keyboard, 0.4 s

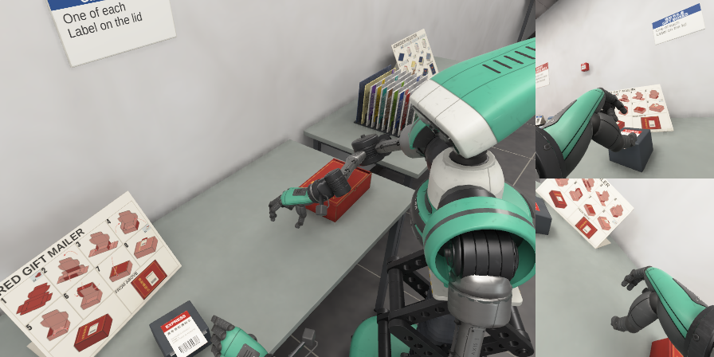R 11 780 848, -24 97 9, -92 -25 30, 62, tips 15 8 124, 24 85 125, 6 85 126, -10 40 66, -21 39 60. L -146 774 493, -52 46 73, 65 76 -2, 27, tips 15 -17 124, 16 -74 125, 6 -44 73, -10 -40 65, -22 -39 58. Base. Camera 930, -3 59 81, 100 6 0

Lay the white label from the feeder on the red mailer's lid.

R> x1 L> a22 f1 s29 k12 e8 j7 x8 thumb 0 -10 -1 index 0 11 -1 middle 0 0 -2 ring 1 0 -2 little 1 0 -2
